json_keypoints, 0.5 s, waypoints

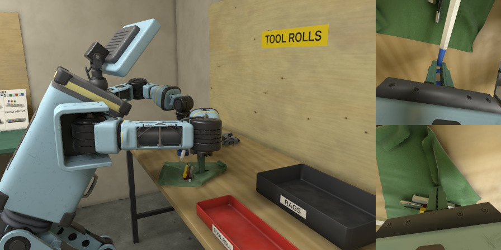R 508 -78 23, 0 1 -100, 0 -100 -1, 2. L 516 119 62, -1 0 -100, -88 47 0, 11. Base. Camera 11 -1136 501, 37 90 -24, 92 -39 -2
{"right": {"points": [508.0, -79.6, 143.0, 508.3, -67.5, 23.1, 508.3, -89.3, 22.9]}, "left": {"points": [516.2, 119.4, 182.3, 502.0, 126.4, 62.3, 529.1, 111.9, 62.2]}, "base": [0.0, 0.0, 0.000]}

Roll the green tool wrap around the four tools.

{"right": {"points": [512.9, -88.6, 164.3, 512.8, -76.8, 44.5, 513.9, -97.5, 44.2]}, "left": {"points": [516.3, 119.4, 183.4, 503.7, 125.5, 63.4, 527.8, 112.6, 63.4]}, "base": [-0.1, 0.2, 0.000]}
